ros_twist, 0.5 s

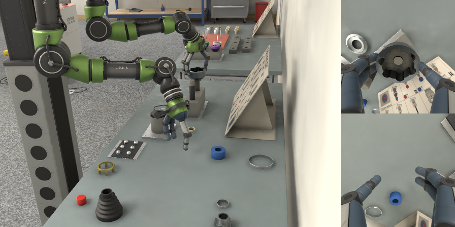R 414 -191 102, 0 0 -100, -60 80 0, 69, tips 0 -44 145, 12 42 146, -12 42 146. L 459 346 172, 0 0 -100, 80 60 0, 76, tips 0 47 145, 12 -46 146, -12 -46 146. Base. Camera 523 -1303 706, -11 91 -41, 99 9 -5

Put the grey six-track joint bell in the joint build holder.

right_twist: {linear: {x: 0.001, y: 0.001, z: -0.001}, angular: {x: 0.00, y: 0.00, z: 0.00}}
right_gripper: {position: 0.069}
right_thumb: {thumb_x: 0.000, thumb_y: 0.000, thumb_z: 0.000}
right_index: {index_x: 0.000, index_y: 0.000, index_z: 0.000}
right_middle: {middle_x: 0.000, middle_y: 0.000, middle_z: 0.000}
left_twist: {linear: {x: -0.093, y: -0.135, z: 0.069}, angular: {x: 0.00, y: 0.00, z: 0.00}}
left_gripper: {position: 0.061}
left_thumb: {thumb_x: 0.000, thumb_y: 0.000, thumb_z: 0.000}
left_index: {index_x: 0.000, index_y: 0.000, index_z: 0.000}
left_middle: {middle_x: 0.000, middle_y: 0.000, middle_z: 0.000}
cmd_vel: {linear: {x: 0.000, y: 0.000}, angular: {z: 0.000}}
